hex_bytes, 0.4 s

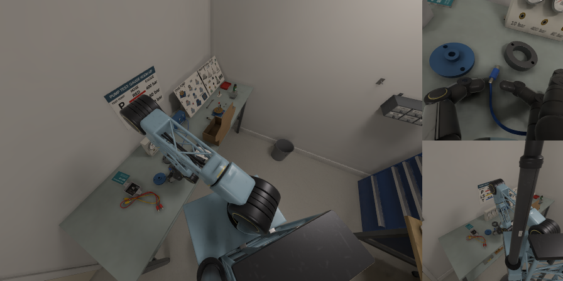R -289 976 452, -66 64 39, 40 -14 91, 28, tips 0 -27 158, 30 123 159, 0 24 160, -30 121 161. Base. Camera 988, 0 80 60, 100 0 0

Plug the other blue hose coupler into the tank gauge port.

8EC82B6D4829814833C1880080E7F080080080080081A8008007EE802800800800
